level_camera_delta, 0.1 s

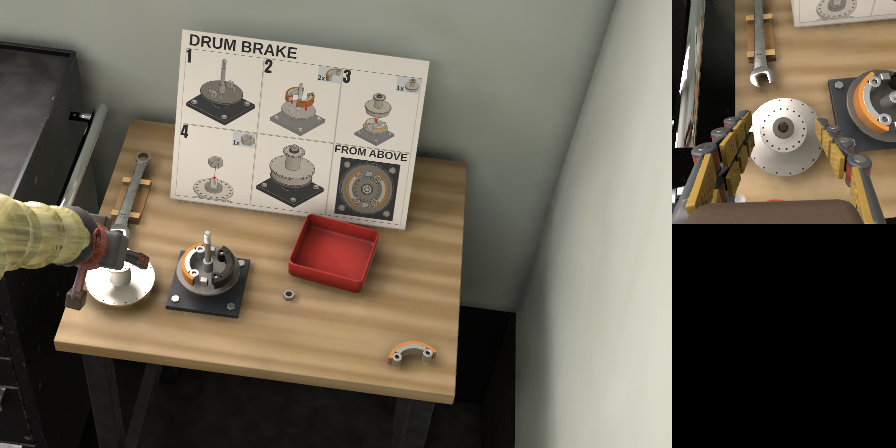R -257 1360 1103, 9 83 55, 99 0 -17, 70. Base. Camera 1447, 5 75 66, 100 -7 0

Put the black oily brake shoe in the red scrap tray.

R508470489498514509492 B500500500
